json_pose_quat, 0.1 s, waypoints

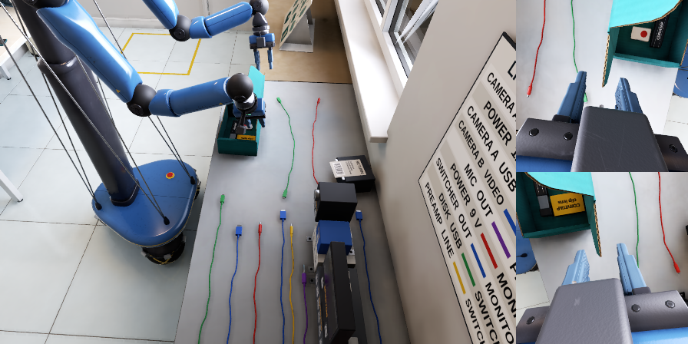R 598 -160 966, 16 40 -90, 98 0 17, 40. L 598 189 967, 16 -41 -90, -98 0 -17, 41. Base. Camera 684 -1035 1720, -6 65 -75, 100 10 1
{"right": {"position": [0.598, -0.160, 0.966], "rotation": [0.085, -0.678, -0.701, -0.206], "gripper": 0.040}, "left": {"position": [0.598, 0.189, 0.967], "rotation": [0.086, 0.675, -0.703, 0.206], "gripper": 0.041}, "base": [0.000, 0.000, 0.000]}

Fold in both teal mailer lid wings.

{"right": {"position": [0.597, -0.150, 0.951], "rotation": [0.086, -0.683, -0.696, -0.205], "gripper": 0.023}, "left": {"position": [0.594, 0.184, 0.952], "rotation": [0.084, 0.677, -0.701, 0.207], "gripper": 0.022}}
